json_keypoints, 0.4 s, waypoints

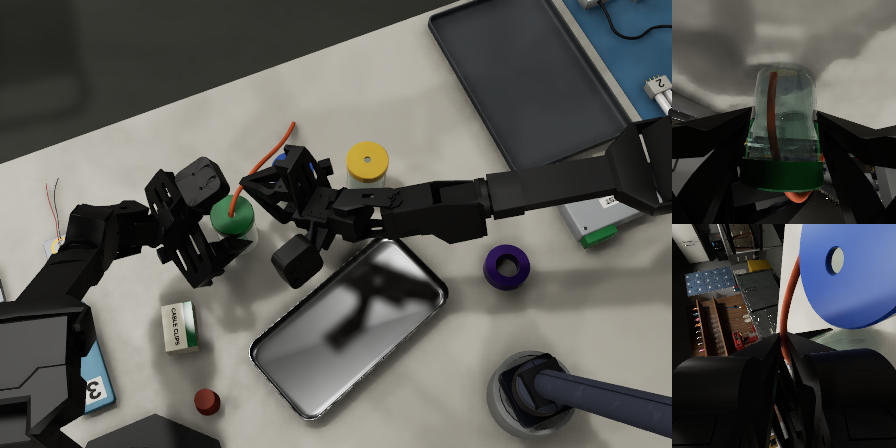R 362 221 97, 66 66 -36, -36 -14 -92, 4. L 342 251 40, 7 -71 -71, 100 9 0, 51. Camera -62 283 959, 36 -15 -92, -39 -92 0
{"right": {"points": [282.8, 142.5, 140.4, 366.6, 223.2, 108.6, 358.0, 219.7, 86.3]}, "left": {"points": [334.2, 335.7, 124.7, 377.7, 254.4, 39.9, 306.5, 247.7, 40.0]}}

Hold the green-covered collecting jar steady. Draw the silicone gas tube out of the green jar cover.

{"right": {"points": [283.3, 141.3, 154.5, 366.7, 221.5, 121.1, 359.8, 218.5, 102.6]}, "left": {"points": [334.2, 335.7, 124.7, 372.7, 254.0, 39.9, 311.5, 248.2, 40.0]}}
